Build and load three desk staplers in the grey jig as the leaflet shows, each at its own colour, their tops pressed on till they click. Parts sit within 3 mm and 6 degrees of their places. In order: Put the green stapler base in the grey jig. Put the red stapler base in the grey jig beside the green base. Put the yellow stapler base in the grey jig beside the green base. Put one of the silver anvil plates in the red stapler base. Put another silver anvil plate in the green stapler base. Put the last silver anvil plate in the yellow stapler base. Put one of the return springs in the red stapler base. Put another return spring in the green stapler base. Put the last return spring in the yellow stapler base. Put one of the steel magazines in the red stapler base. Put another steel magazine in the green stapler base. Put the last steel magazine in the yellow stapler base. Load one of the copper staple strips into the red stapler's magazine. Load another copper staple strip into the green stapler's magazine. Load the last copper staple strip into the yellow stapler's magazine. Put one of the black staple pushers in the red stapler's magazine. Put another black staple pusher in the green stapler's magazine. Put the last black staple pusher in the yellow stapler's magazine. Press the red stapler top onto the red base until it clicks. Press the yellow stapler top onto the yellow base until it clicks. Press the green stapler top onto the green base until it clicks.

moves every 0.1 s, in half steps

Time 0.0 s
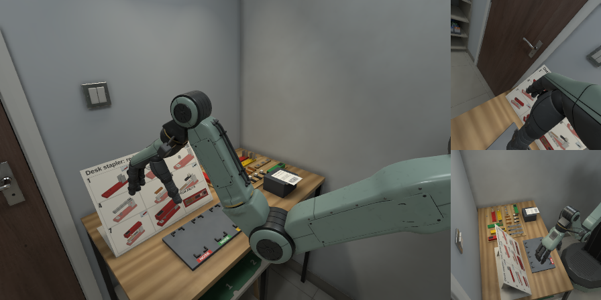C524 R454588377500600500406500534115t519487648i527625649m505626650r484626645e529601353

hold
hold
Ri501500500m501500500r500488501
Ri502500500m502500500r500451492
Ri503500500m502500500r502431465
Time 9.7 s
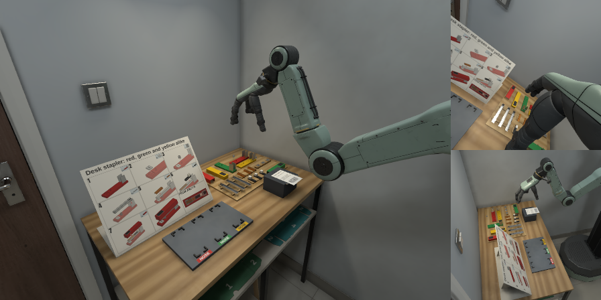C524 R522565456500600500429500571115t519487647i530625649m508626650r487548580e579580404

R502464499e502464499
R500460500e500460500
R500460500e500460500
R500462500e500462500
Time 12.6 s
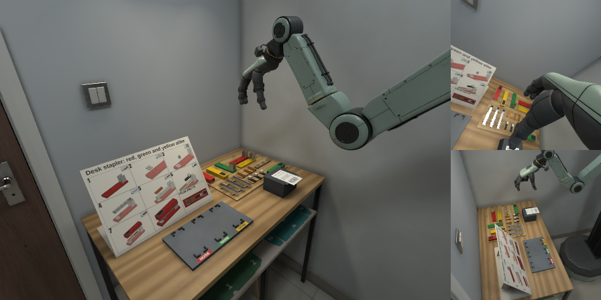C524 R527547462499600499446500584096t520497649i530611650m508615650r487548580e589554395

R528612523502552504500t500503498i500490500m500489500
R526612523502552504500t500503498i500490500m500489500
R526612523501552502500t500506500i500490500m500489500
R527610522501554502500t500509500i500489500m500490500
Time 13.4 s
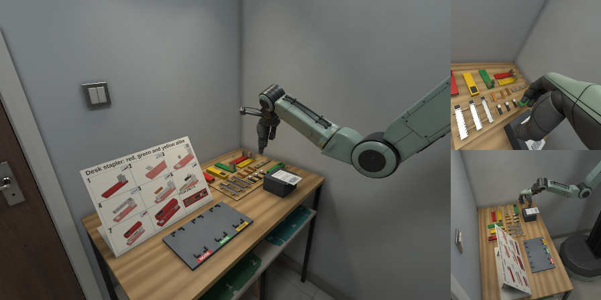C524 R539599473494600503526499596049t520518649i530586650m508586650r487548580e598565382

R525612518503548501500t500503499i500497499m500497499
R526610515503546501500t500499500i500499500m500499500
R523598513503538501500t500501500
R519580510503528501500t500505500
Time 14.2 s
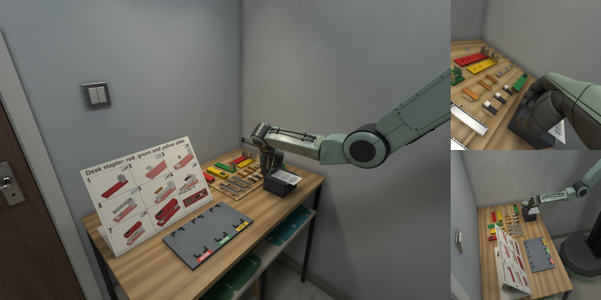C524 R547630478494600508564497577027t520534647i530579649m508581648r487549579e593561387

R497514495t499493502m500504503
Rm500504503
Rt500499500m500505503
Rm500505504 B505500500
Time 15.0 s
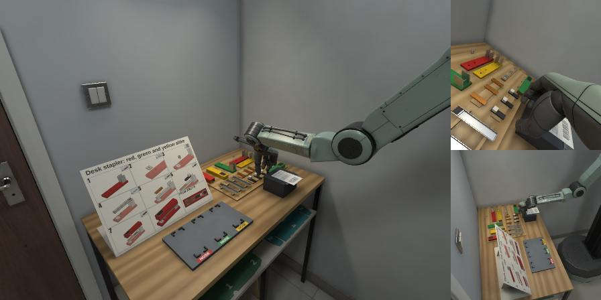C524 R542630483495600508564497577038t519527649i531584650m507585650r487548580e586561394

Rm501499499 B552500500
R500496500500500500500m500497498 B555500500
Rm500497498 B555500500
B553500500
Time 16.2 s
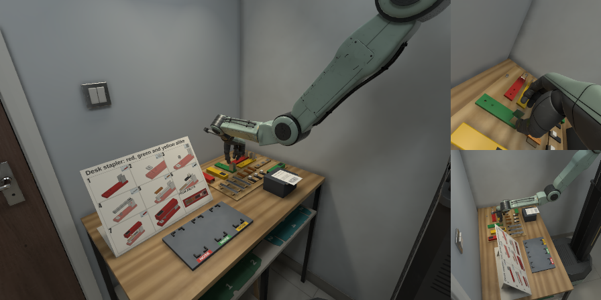C524 R508632516495600507564498577038t519527649i531584650m509585650r487548580e554561426

R498502501
hold
hold
hold
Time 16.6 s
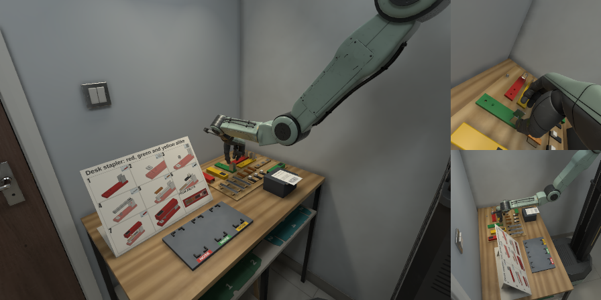C524 R508632517495600507564498577038t519527649i531584650m509585650r487548580e554561426

R502506499
R503512501
R503512501
R503510501
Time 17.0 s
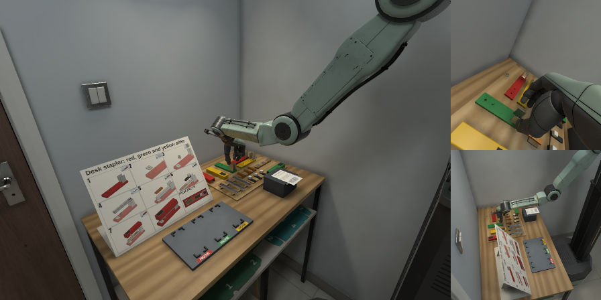C524 R508634517495600507564498577038t519527649i531584650m509585650r487548580e554561426

hold
hold
hold
hold
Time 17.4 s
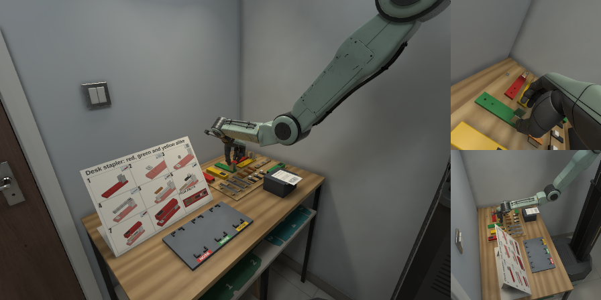C524 R508635517495600507564498577038t519527649i531584650m509585650r487548580e554561426

R497512499
R496524497
R497528499
R499524498
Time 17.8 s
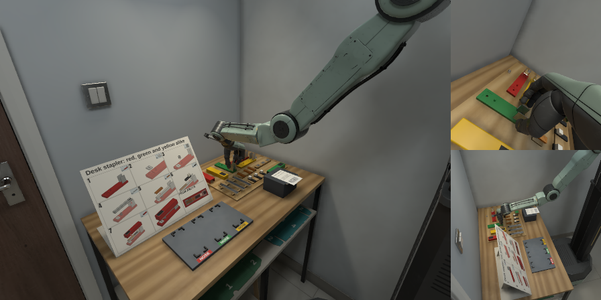C524 R508639516495600507564498577038t519527649i531584650m509585650r487548580e553560427

R500514500
R500508500
hold
hold
hold
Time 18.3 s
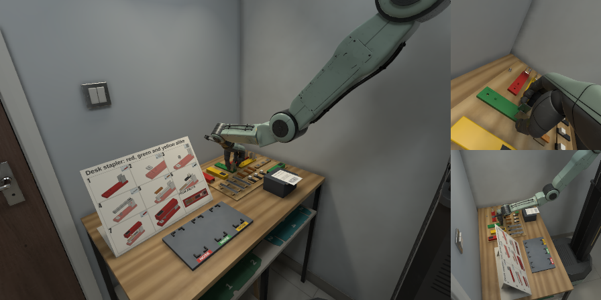C524 R508641516495600507564498577038t519527649i531584650m509585650r487548580e552559428

hold
Rt500504500i500497500m500496500
Rt500505500i500496500m500495500
Rt500505500i500496500m500495500
Rt500504500i500496500m500495500
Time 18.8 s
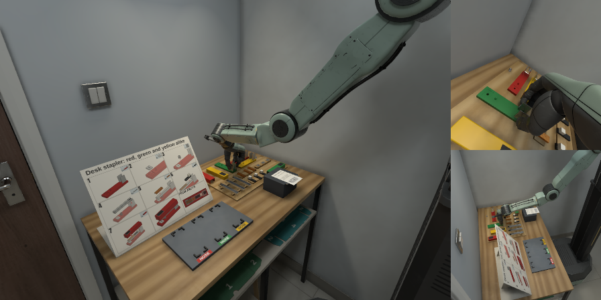C524 R508641516495600507564498577028t519533649i531580650m508580650r487548580e552559428

Rt500504500i500496500m500495500
Rt500504500i500496500m500495500
Rt500504500i500496500m500494500
Rt500501499i499500500m500499499
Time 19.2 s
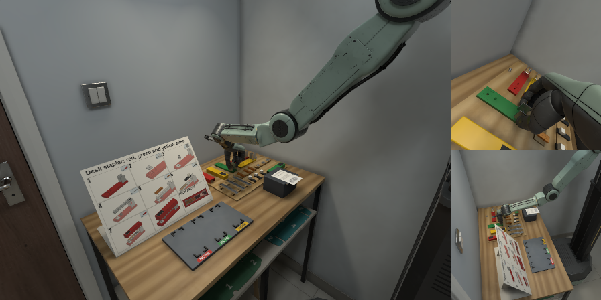C524 R508641516495600507564498577022t520534649i531576650m509575651r487548580e552559428

Rt501512496i499496498m499495497r500500498
Rt502524492i498490497m499490495r500500496
Rt503530489i498486495m499486494
Rt503528490r500500496
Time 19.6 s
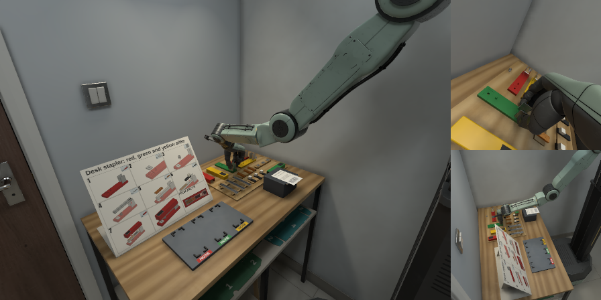C524 R508641516495600507564498577019t520537648i530576649m508575649r487548576e552559428

Rr500500497
Rr500500497
Rr500500497
hold
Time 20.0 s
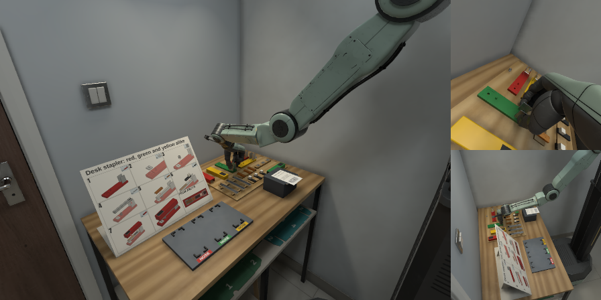C524 R508641516495600507564498577019t520537648i530576649m508575649r487549572e552559428

Rr500501497
R500492500
R500476500t502528490r500501497
R505468493500496500500
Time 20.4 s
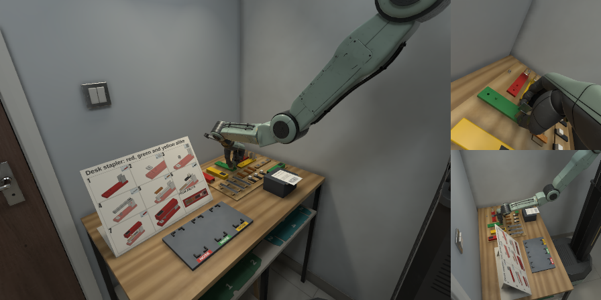C524 R508638516495600507563498577019t519537648i530576649m508575649r487550569e553560427

R513470477500488500500i499487496r500501498
R521474466500482500500
R521478459500472500500r499502499
R519484451500464500500
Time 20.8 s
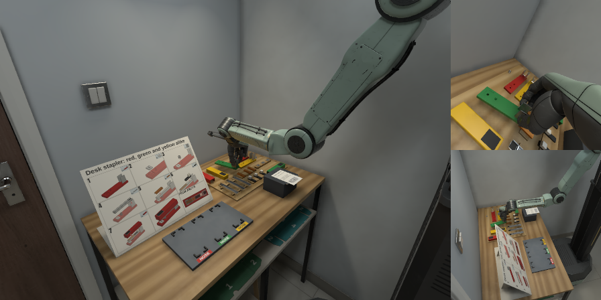C524 R512632509494600506549498587019t519537648i531576649m508575649r486551567e563568417

R519486447499458498500
R516486440499450498500
R512488433498444501500
R507490428498440501500
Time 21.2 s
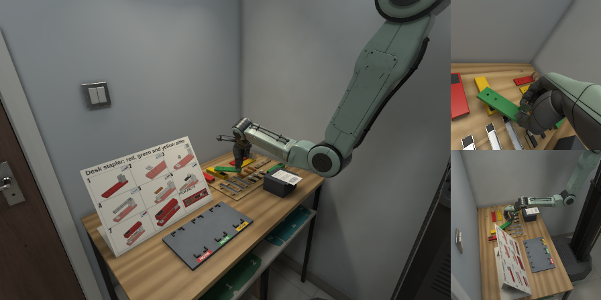C524 R515629495493600503512498599019t519537648i531576649m508575649r486552567e578576402

R501490429499438498500
R494494433499438498500
R489496436498438501500
R484496436498438501500
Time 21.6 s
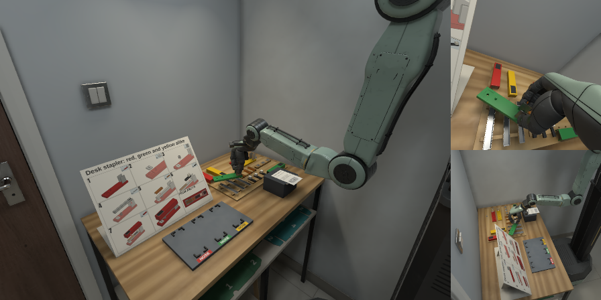C524 R513628480494600499465498594019t519537648i531576649m508575649r486552567e589579391

R482496437497436499500
R478496437497436499500
R474498439498438501500
R471500441498438501500
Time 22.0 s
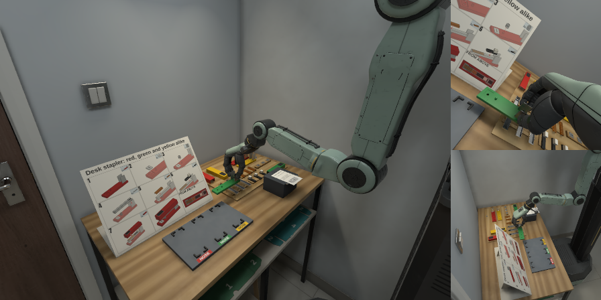C524 R508627466496600497426499567019t519537648i531576649m508575649r486552567e593580387

R469500442496438502500
R465500442496438502500
R463500443498438501500
R461500444498438501500
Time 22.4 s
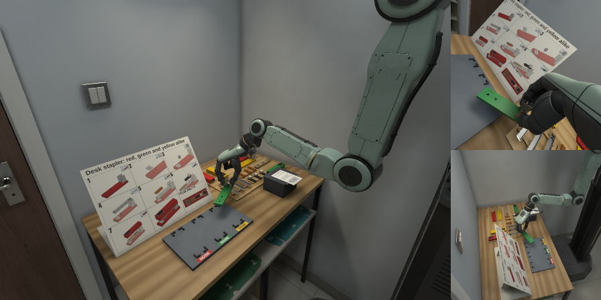C524 R501627453498600496404499526019t519537648i531576649m508575649r486552567e591580389

R460502442498436501500
R456504442498436501500
R453504441498438501500
R450504440498440501500
